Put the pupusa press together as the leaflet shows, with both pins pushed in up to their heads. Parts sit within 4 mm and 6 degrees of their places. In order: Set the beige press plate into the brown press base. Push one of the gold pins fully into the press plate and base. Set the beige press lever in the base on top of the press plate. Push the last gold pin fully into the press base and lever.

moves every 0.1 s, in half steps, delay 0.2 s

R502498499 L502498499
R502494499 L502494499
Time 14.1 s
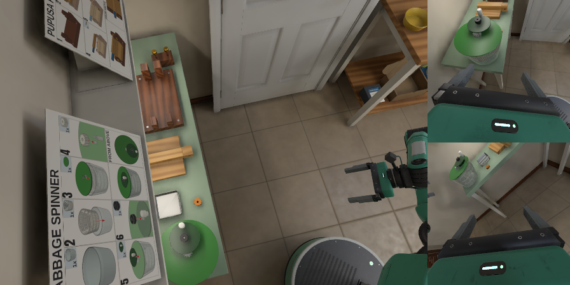C570 R611749302419559495519534592110e706777353 L513747210466564569594521527110e536778107

R502484499e498486501 L502484499e500486500
R502468499e500472500 L502468499e500470500
R503452498e497458500 L503454498e500458503
R503446498e494450502 L503446498e498452504
R502448499e494452502 L502446499e496452505
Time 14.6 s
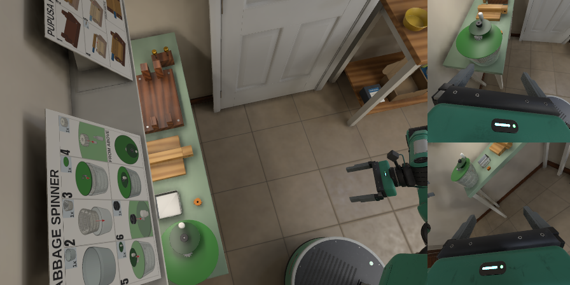C570 R611744302419559495519534592110e706773354 L513743210466564569594521527110e536774108

R500454500e496456501 L502452499e500456503
R502454499e497458500 L502456499e500458500
R503454498e500458500 L502456499e500458500
R503454498e500456500 L502454499e500456503
R502454499e498456501 L502452499e500456503
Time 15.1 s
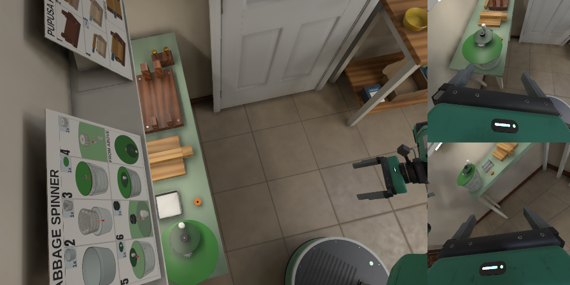C570 R611731302419559495519534592110e705760354 L513730210466564569594521527110e536762108

R502456499e498458501 L502454499e500458500
R502464499e503466498 L502464499e502464499
R502478499e508478497 L502478499e504476495
Re504496499
hold
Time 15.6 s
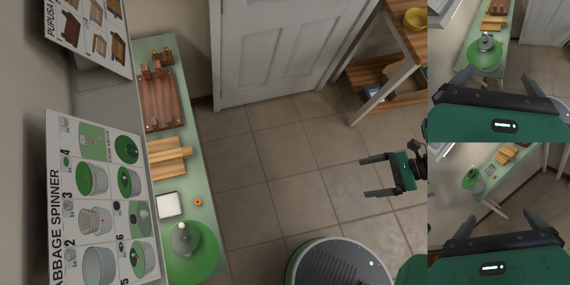C570 R611721302419559495519534592110e706749354 L513719210466564569594521527110e536750108

hold
hold
L503498498
B501499502
B505494507
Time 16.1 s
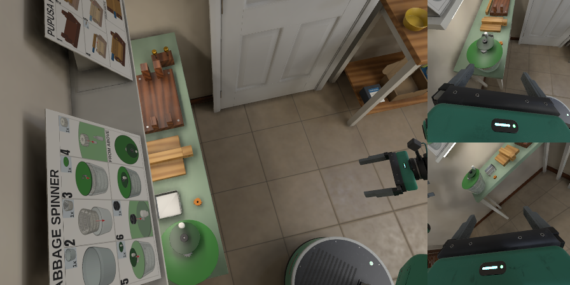C570 R611721302419559495519534592110e706748353 L513719210466564569594521527110e536749107

B511488514
B518481522
B524475529
B529469536
B534465542
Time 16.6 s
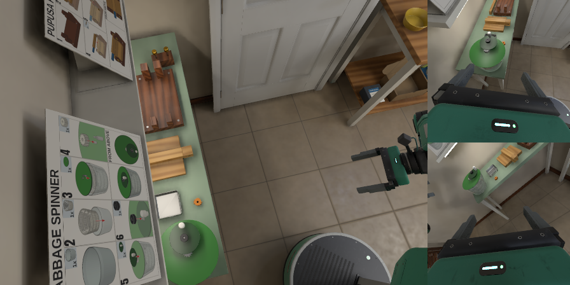C570 R604720306420559491514534593110e698748361 L511719210463564567593521531110e538749108

B538461548
B542457553
B546454557
B548452559
B550450561
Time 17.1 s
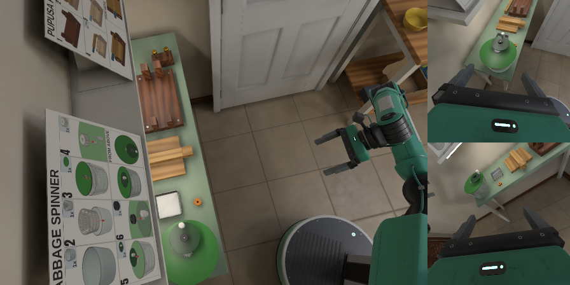C570 R577720320422559477498534594110e663748389 L502719209452564560586521547110e546749113

B551449563
B551449563
B550450561
B548452559
R503498498 B545455556
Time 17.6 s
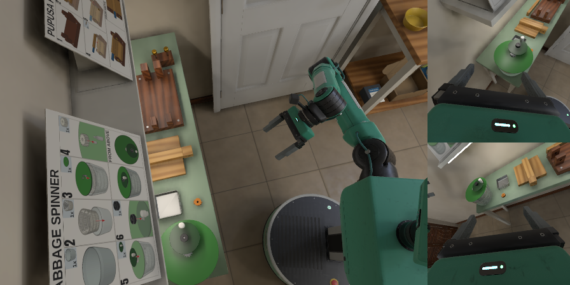C570 R538721331430559460477534591110e607748417 L490719206440564547573521565110e555749123

B542458553
B539461548
B534465542
B528469536
B523475530
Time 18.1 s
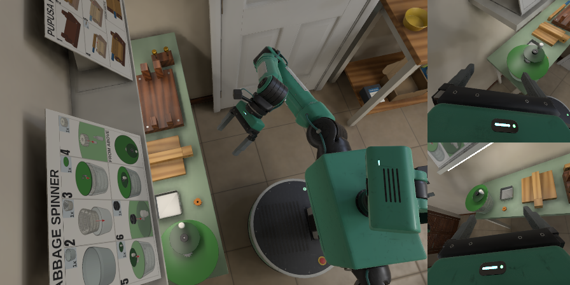C570 R503721333439559447459534585110e552748431 L480719201431564535559521578110e561749132

B518481523
B512487515
B505494507
hold
hold
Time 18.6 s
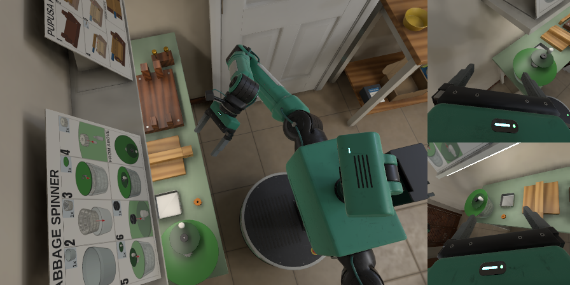C570 R487721332444559442452534581110e524748434 L476719198429564528552521583110e564749137

hold
hold
hold
hold
hold
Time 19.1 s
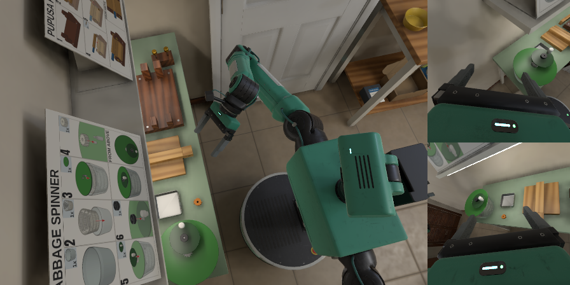C570 R488721332444559442452534581110e523748434 L477719198429564528552521583110e564749138

R492514503502502499462
R478532507504502499500
R465548510506504498500
R457558513510506497500
R449572516512508496500
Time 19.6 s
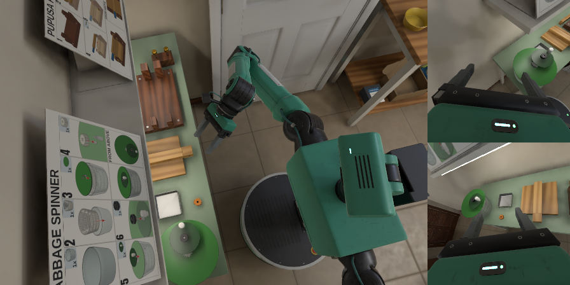C570 R484725332444560444453533582072e525750434 L477719198429564528552521583110e564749138

R445578517515508496500
R442582519516510495500
R440580521518512494500
R442582519518512494500
R442582519521512494500
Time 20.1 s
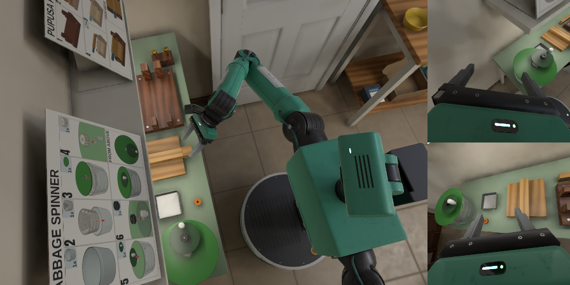C570 R469745337443569456461524589072e529756435 L477719198429564528552521583110e564749138

R442580519521512494500
R442578519521512494500
R448574515519512495500
R455566510516510495500
R462554506512508496500
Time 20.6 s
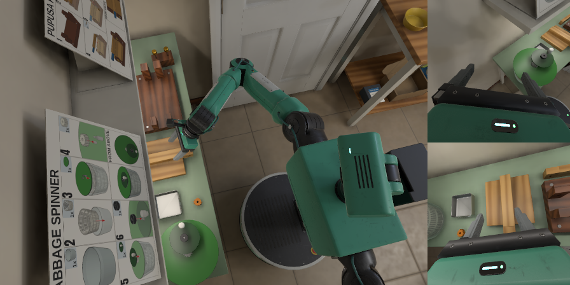C570 R453767342444579476472509595072e524763430 L477719198429564528552521583110e564749138

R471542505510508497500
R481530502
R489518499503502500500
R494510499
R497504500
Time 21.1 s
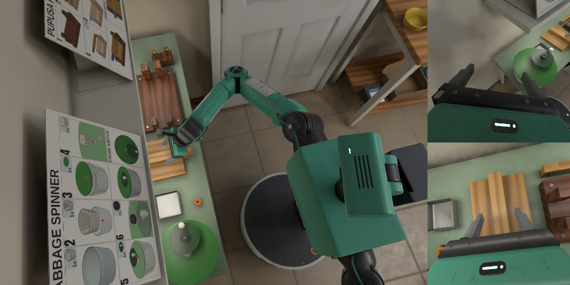C570 R445780343445582486478501597072e520769424 L477719198429564528552521583110e564749138

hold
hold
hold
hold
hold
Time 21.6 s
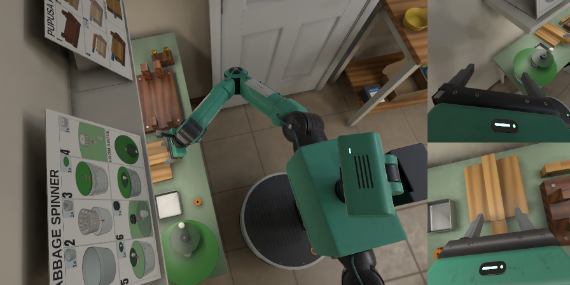C570 R444781343445582487478501597072e520770423 L477719198429564528552521583110e564749138

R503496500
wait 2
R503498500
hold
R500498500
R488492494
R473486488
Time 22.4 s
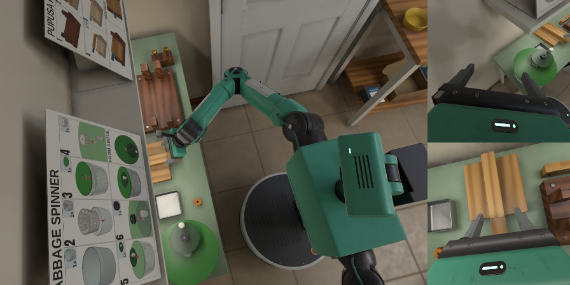C570 R444781343445582487478501597072e520770423 L477719198429564528552521583110e564749138

R458482482500498500500
R450480481
R454488483
R462500486
R475510491
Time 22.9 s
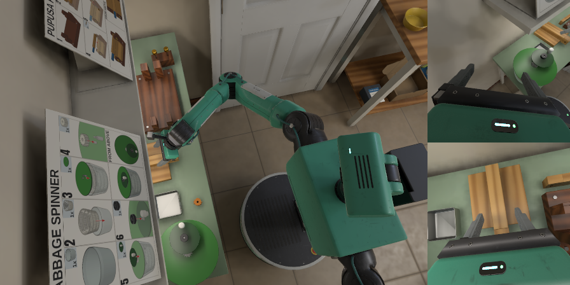C570 R435778339445583486477501597072e513771417 L477719198429564528552521583110e564749138

R488512497
R494508499
R497504500
hold
R503500500500498500500
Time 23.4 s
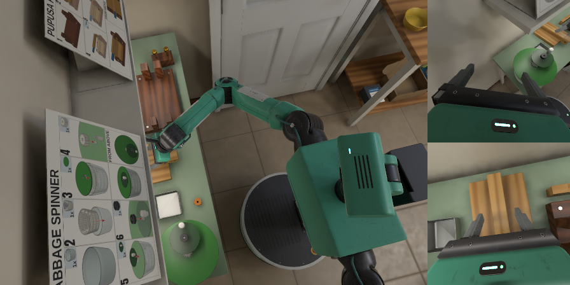C570 R429780337445582486477501597072e509773413 L477719198429564528552521583110e564749138

hold
hold
hold
R493510498
R485524497
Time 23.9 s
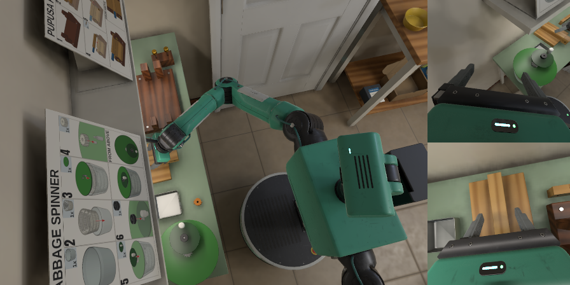C570 R429780337445582486476501597072e510773413 L477719198429564528552521583110e564749138

R481530495
R481528495
R484524495
R488520497
R492514499
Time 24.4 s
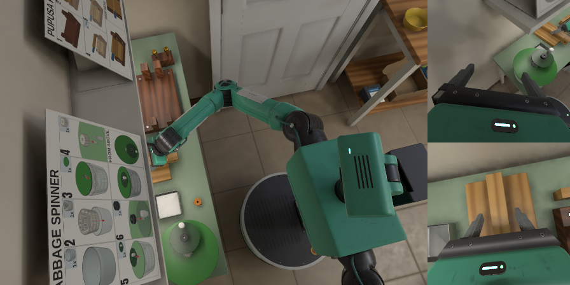C570 R424787336445583486476501597072e509775411 L477719198429564528552521583110e564749138

R494510499
R497504500
hold
hold
R502498499500498500460
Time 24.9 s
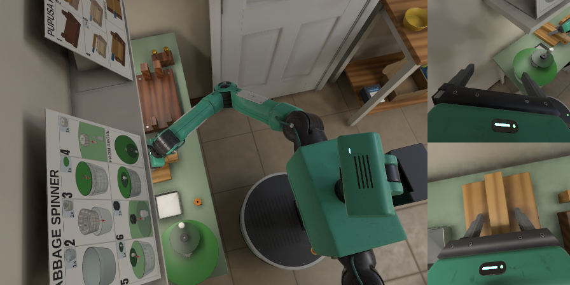C570 R422790335445582486476501597072e509777409 L477719198429564528552521583110e564749138

R503498500500498500460
R503498500498500501460
R501498502498500501460
R502498499500500500490
R502498499500500500490
R502498499500500500490
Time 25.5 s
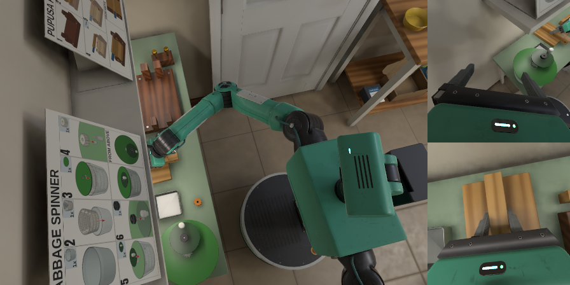C570 R422790335445582485476501597040e509777410 L477719198429564528552521583110e564749138

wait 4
R504482499
R509466498501504502500
R523448497502512506500
R541440494505518509500
R550438499504524512500
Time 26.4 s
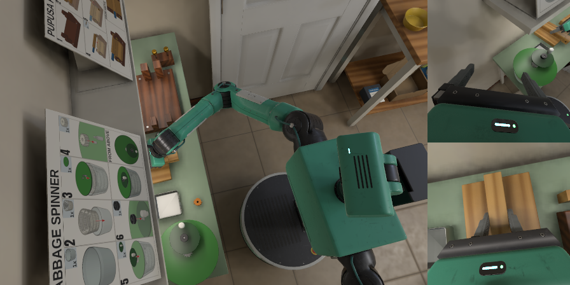C570 R422788335445583487477501597040e508776409 L477719198429564528552521583110e564749138

R550440507504526512500
R544442521501530512500e492474509
R540444535500532510500e492450526
R532448551497534510500e499438538
R524454560496536508500e505434546
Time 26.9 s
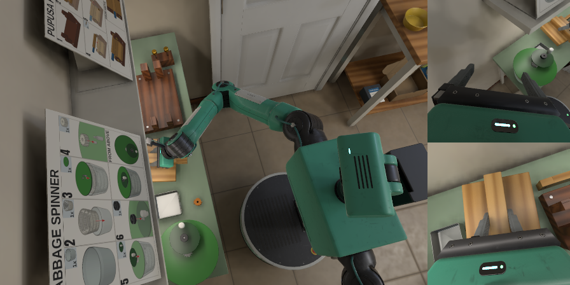C570 R433774336437578503499496600040e506772409 L477719198429564528552521583110e564749138

R515458569495536506500e511432544
R507464575494536505500e517438542
R501470580492536503500e523446543
R497476581491536502500e523462533
R497480581491536502500
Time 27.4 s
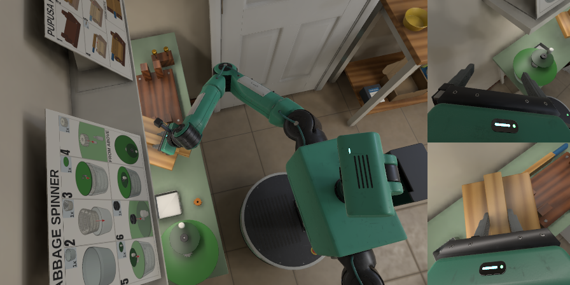C570 R438764353436574521532501595040e508755421 L477719198429564528552521583110e564749138

R495484579492536503500
R495488582492536503500
R495492582491536502500
R497494581493536500500
R497496581494536502500
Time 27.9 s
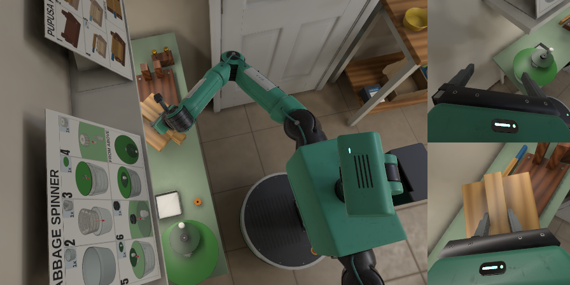C570 R436760374445576535561508579040e515749428 L477719198429564528552521583110e564749138

R497498578494536502500
R497502578494534502500
R496508574494534499500
R494512570496534498500
R492520559498532497500
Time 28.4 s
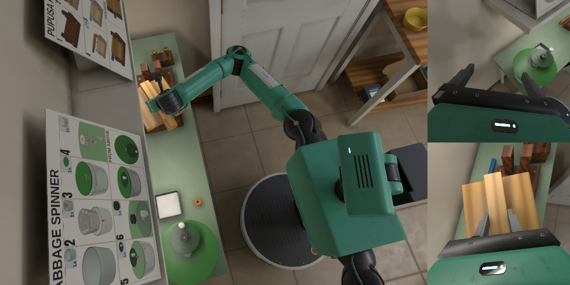C570 R434761394457578545582513556040e521746433 L477719198429564528552521583110e564749138

R490524546498526497500
R491526527498520497500
R494522515498516497500
R498518504500510497500e488506491
R500510500502506499500e492496496
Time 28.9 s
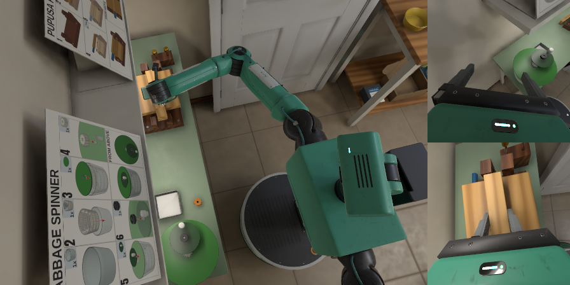C570 R431768411474582552595512529040e520748432 L477719198429564528552521583110e564749138

R502504499e493492498
Re497492500
R504496499
hold
hold
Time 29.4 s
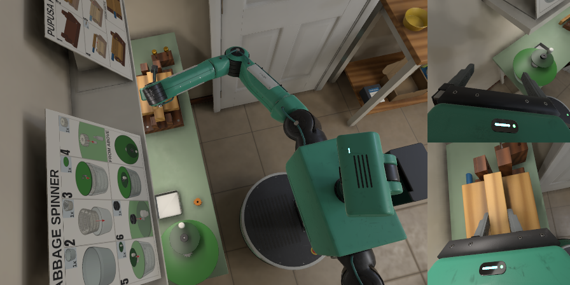C570 R430773412479582553597510523040e519747431 L477719198429564528552521583110e564749138

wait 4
R504492495
hold
hold
hold
R505492496500502503500
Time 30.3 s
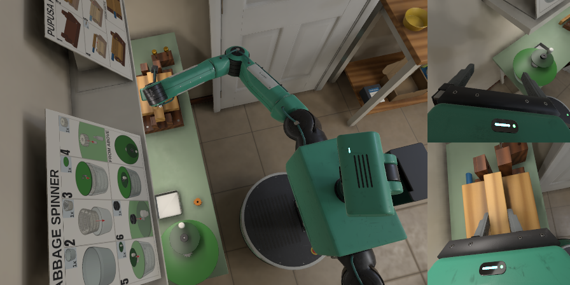C570 R430773412479582553597510523040e519747431 L477719198429564528552521583110e564749138

R505492494
R505496494
R508500497
R509504498
R510504500500502500500
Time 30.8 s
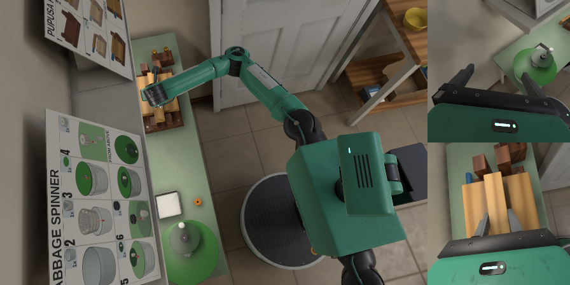C570 R431773411478582553597511522040e519747431 L477719198429564528552521583110e564749138

R509504498
R504504499500500497500
R500504497502498493500
R500504497504498492500
R500502497504500492500
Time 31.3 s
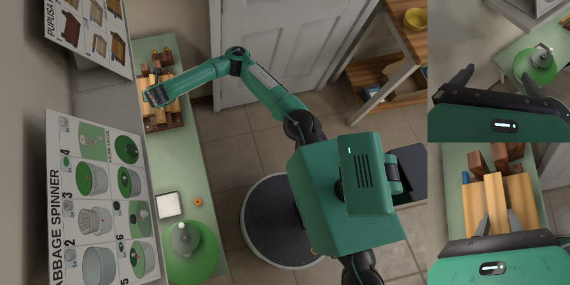C570 R431776412480583553597509521040e520748432 L477719198429564528552521583110e564749138

R500502497503500490500
R502504496501500492500e484500489
R502504496501500494500
R502504499
R503506498e496496498
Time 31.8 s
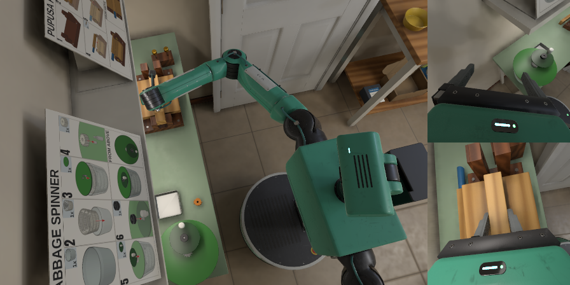C570 R431779411487583554598501522040e517749429 L477719198429564528552521583110e564749138

R503506498503500500500e497494500
R503504498e496496498
R503504498
R503504498
R503504498
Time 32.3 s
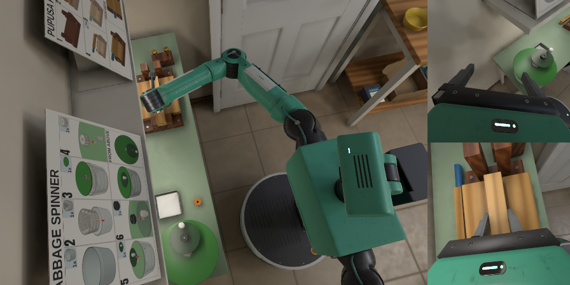C570 R431782411488582555598500522040e516748430 L477719198429564528552521583110e564749138

R503502498
R503502498
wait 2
R503498498
R504498499500500500522
R504496499
hold
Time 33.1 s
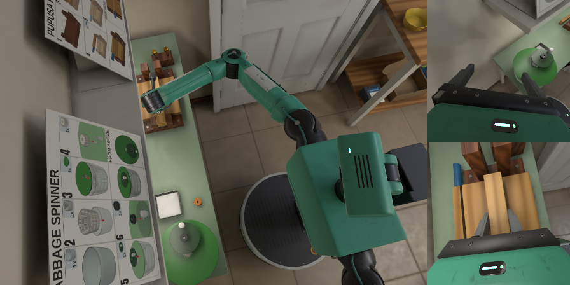C570 R431783411488582555598500522040e516748429 L477719198429564528552521583110e564749138

hold
R502498499
hold
R503496498500500503500
R504486492497500512500
R506476485494500522500
R509464478492500532500
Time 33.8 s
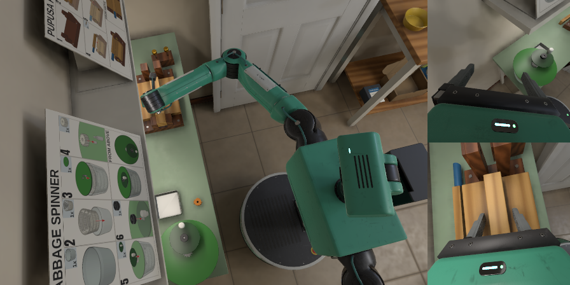C570 R431783411487582555598501522062e517748430 L477719198429564528552521583110e564749138

R510458477492498536500
R514456489495482524500
R520462510498464507488
R527470542500452500500
R532474568503444500500
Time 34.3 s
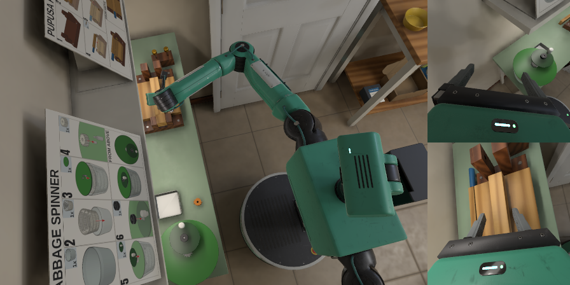C570 R433774407465580549593525526062e525743436 L477719198429564528552521583110e564749138

R537478585506442501500
R538480592507442502500
R536484599509442505500
R533488598512444509500e606418500
R530492595511448511500e586442494
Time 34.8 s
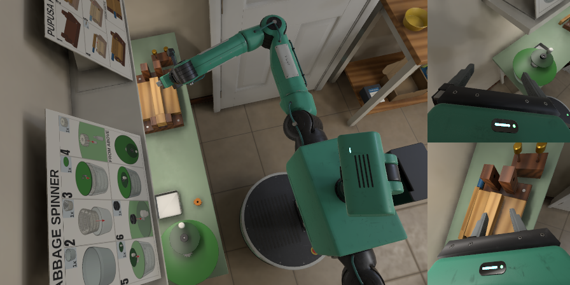C570 R441768424444578529570524568050e556720448 L477719198429564528552521583110e564749138

R525492592511450511500e565462493
R523494586513454513500e549482495
R519496577514460515500e538510501
R516498573515462513500e530540507
R514500570517460515500e521568511
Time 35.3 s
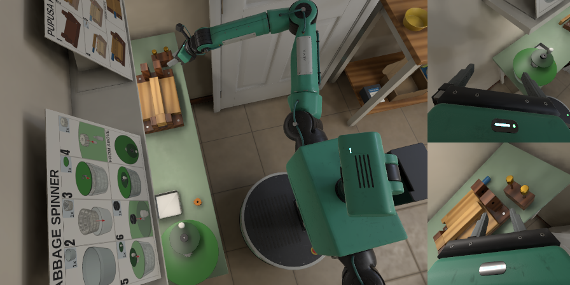C570 R447766447430571509533521592050e578705446 L477719198429564528552521583110e564749138

R508504567516458518500e516582511
R500508553516460518500e499580508
R491510537516464518500e485572507
R486508521514474515500e478548504
R484506505507486510500
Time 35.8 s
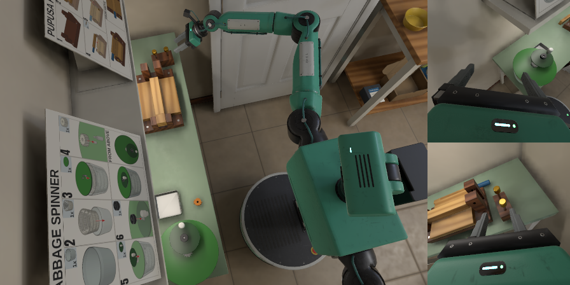C570 R450767468419558488492509599050e583722449 L477719199429564528552521583110e563749138

R488506497
R494502495501498502500
hold
R502498499
hold
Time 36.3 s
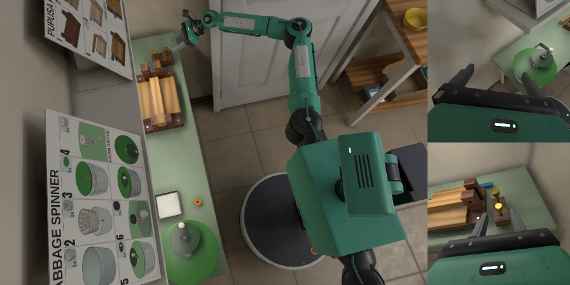C570 R446770470417553481479501598050e579729449 L477719198429564528552521583110e563749138

hold
R486502495
R471508492
R465512491
R470512493
R478508494
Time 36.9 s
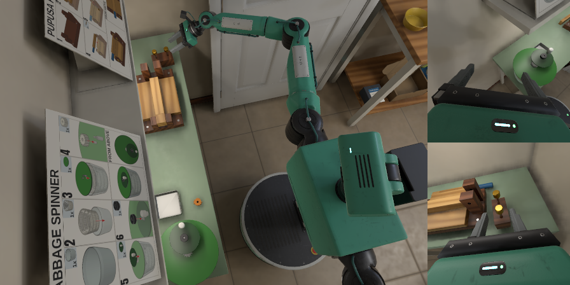C570 R443771470417553481478501598050e576729449 L477719198429564528552521583110e563749138

R486506495
hold
hold
hold
R502496499501500502460
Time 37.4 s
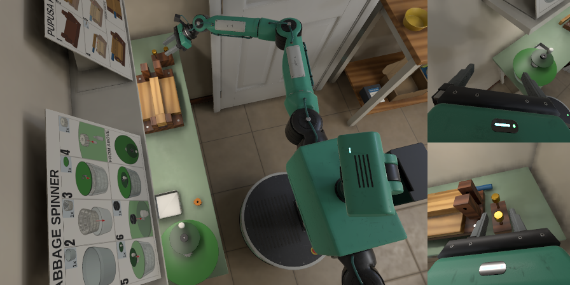C570 R437774469417553481478501598050e570729449 L477719198429564528552521583110e563749138

R502496499501500502460
R503496498500500500462
hold
hold
R502498499
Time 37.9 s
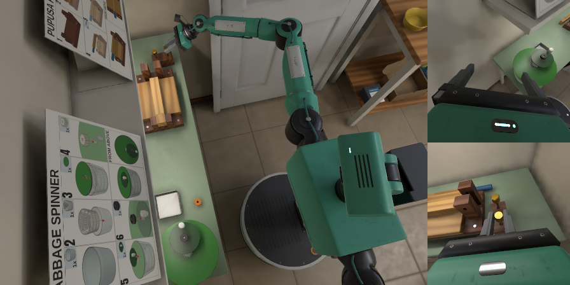C570 R437774469417553481478501598021e570729449 L477719198429564528552521583110e563749138

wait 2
R502480499
R502460499
R503442500
R503436498
R506444495508494501500
R508458491520486503500
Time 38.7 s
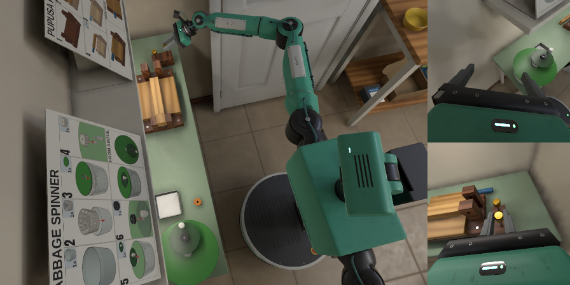C570 R437767469417553481478501598021e571728449 L477719198429564528552521583110e563749138

R514472479530478502500
R520480467537472502500e514506502
R527488456541466504500
R531494451544462504500
R534502446544462504500
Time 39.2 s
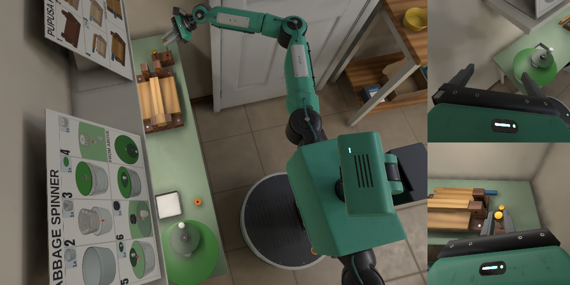C570 R440758465419556480464481592021e574728449 L477719198429564528552521583110e563749138

R536504442544462504500
R538508441542462505500
R536510439541460504500
R537512436539460505500
R536512435539460505500e522508499
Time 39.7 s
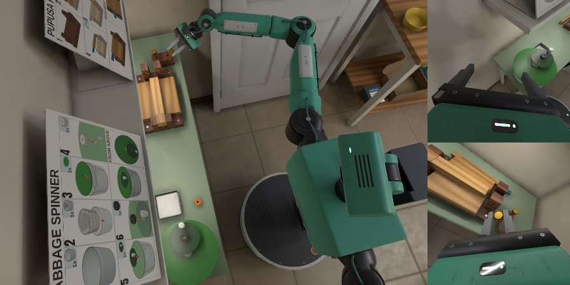C570 R448759451424561477439448560021e582727449 L477719198429564528552521583110e564749138

R537514436540460507500e523508497
R536514435539458508500
R538516435538458506500
R537518434538458506500
R536520435538456506500
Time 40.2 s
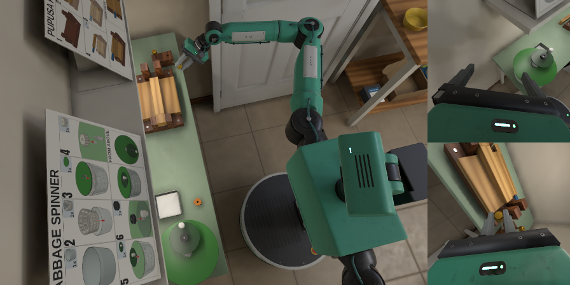C570 R457763434430566473429430511021e589728448 L477719198429564528552521583110e564749138

R536520435536456508500
R533520434535456509500e507506500
R533520434535454509500
R531520436533454507500
R531520436533456507500
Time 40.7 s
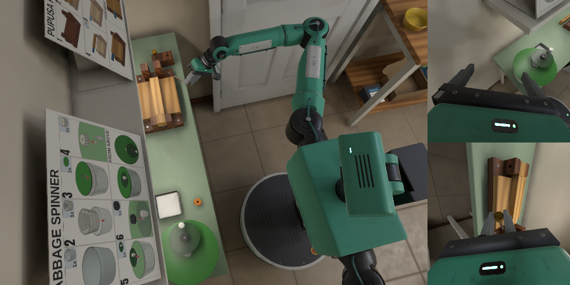C570 R466769416437571471441431459021e593727447 L477719198429564528552521583110e564749138

R528520438533454510500
R526518439533452510500e490504503
R522518443530454510500
R517520447530454510500
R510526454529454508500
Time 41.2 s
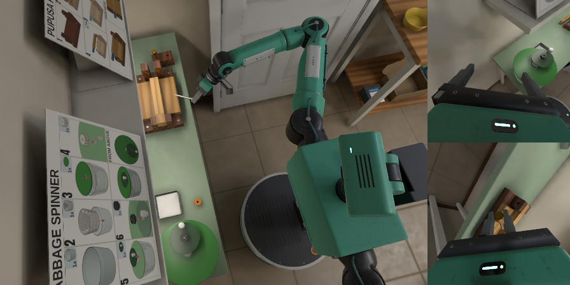C570 R474775400444576468473446420021e593727448 L477719198429564528552521583110e564749138

R503526465526456508500
R496524478522462506500
R490518487519470505500
R488508494511482504500
R488500497504494502500
